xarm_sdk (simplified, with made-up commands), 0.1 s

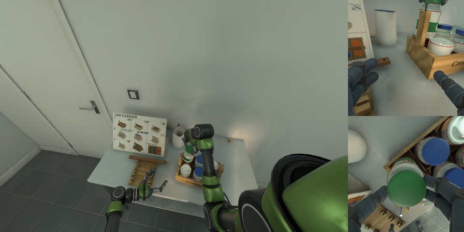R 519 -282 201, 1 -1 -100, -94 -33 0, 48, tips 0 -33 144, 12 33 147, -12 32 147. L 469 -61 83, 49 -85 -21, -87 -50 0, 85, tips 0 52 145, 12 -51 147, -12 -50 146. Base. Head -20 41. Camera 113 -30 878, 71 -26 -66, -34 -94 0
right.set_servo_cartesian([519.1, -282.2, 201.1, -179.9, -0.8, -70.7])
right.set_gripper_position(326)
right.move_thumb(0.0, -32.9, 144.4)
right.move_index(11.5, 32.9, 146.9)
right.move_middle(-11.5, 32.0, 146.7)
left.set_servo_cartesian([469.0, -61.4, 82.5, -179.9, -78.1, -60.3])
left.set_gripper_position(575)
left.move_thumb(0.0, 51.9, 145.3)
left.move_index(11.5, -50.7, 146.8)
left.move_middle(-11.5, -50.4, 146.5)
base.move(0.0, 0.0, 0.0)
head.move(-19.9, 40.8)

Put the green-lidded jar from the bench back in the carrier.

right.set_servo_cartesian([518.3, -281.6, 194.3, -181.0, -0.9, -70.6])
right.set_gripper_position(227)
right.move_thumb(0.0, 2.3, 130.5)
right.move_index(11.5, 3.6, 137.9)
right.move_middle(-11.5, 4.6, 138.3)
left.set_servo_cartesian([468.7, -61.3, 82.6, -179.9, -78.1, -60.2])
left.set_gripper_position(578)
left.move_thumb(0.0, 52.2, 145.3)
left.move_index(11.5, -51.4, 146.8)
left.move_middle(-11.5, -50.6, 146.4)
